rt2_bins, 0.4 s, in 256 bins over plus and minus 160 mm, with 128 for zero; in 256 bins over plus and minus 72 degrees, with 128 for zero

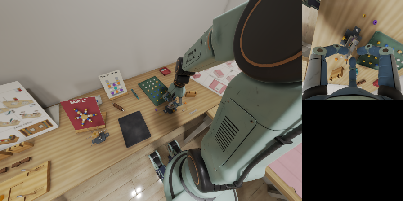R 296 -108 86, 0 7 -100, 100 2 0, 24, tips 0 -20 133, 17 10 133, -17 10 133. Base. Head -28 55. Camera 44 176 605, 51 -27 -82, -47 -88 0

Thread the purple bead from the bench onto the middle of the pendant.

0 128 129 147 128 128 129 214 128 129 128 128 127 128 129 127 128 128 128 128 128 128
